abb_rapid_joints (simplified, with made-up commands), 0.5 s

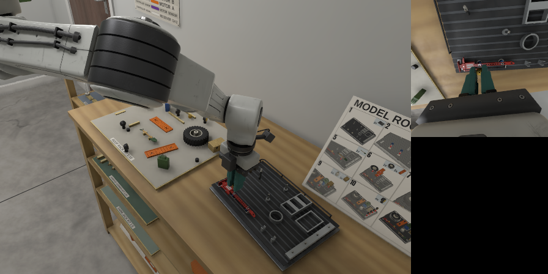R joints 78 101 -126 110 89 -53 -149, 711 -318 78, -1 0 -100, -4 -100 0, 13. Torso joints 470. Base. Camera 270 -661 649, 55 58 -60, 74 -67 3
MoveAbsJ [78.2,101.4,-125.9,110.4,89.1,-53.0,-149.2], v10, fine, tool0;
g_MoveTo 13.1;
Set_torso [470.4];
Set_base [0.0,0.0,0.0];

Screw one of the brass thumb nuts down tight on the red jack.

MoveAbsJ [78.1,100.6,-126.5,110.1,87.8,-52.6,-149.1], v20, fine, tool0;
g_MoveTo 0.3;
Set_base [0.0,-0.1,0.0];
